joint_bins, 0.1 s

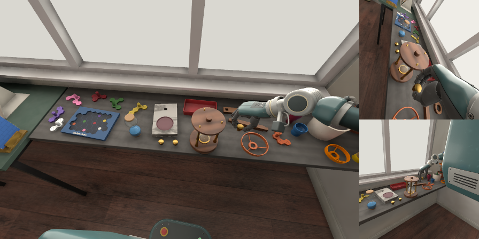R joints 96 63 -113 107 104 -38 -26, 501 -166 169, -2 1 -100, 50 87 0, 18, tips 15 30 124, 24 64 125, 5 64 125, -10 43 56, -22 42 51. Torso joints 711. Base. Camera 126 8 664, 59 11 -80, 18 -98 0

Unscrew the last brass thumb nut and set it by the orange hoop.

127 128 124 135 87 132 184 10 128 128 128 128 128 128 128 128 128 128 128 128 128 128 128 127 128 128 128
